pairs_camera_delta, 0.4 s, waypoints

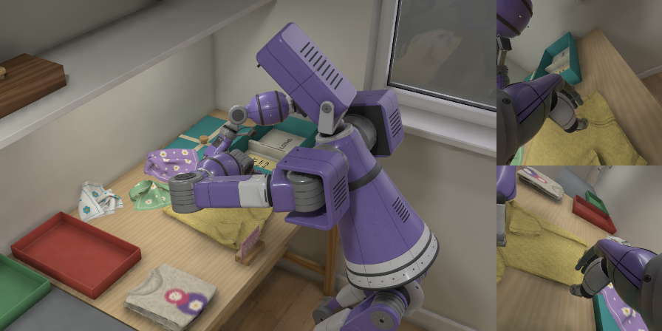R -107 30 2128, 0 84 55, -78 34 -52, 32, tips 15 23 124, 21 70 125, 4 71 125, -12 71 122. L 20 106 2013, -1 84 54, -31 52 -80, 30, tips 14 -24 124, 21 -69 125, 4 -69 125, -13 -70 121. Base. Camera 1281, 0 -83 -55

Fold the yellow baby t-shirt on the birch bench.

R: position x=-24 y=+23 z=+24 rotation rx=-1.4 ry=-4.1 rz=-0.4 grip=+1 thumb thumb_x=+0 thumb_y=-1 thumb_z=+0 index index_x=+0 index_y=+0 index_z=-1 middle middle_x=+0 middle_y=+0 middle_z=+0 ring ring_x=+0 ring_y=+0 ring_z=+0 | L: position x=+39 y=-1 z=+59 rotation rx=-1.8 ry=-0.3 rz=+0.5 thumb thumb_x=-1 thumb_y=+1 thumb_z=+0 index index_x=+0 index_y=+0 index_z=+0 middle middle_x=+0 middle_y=+0 middle_z=+0 ring ring_x=+0 ring_y=+0 ring_z=+0 | base forward=+0 left=+0 turn_left=+0.0
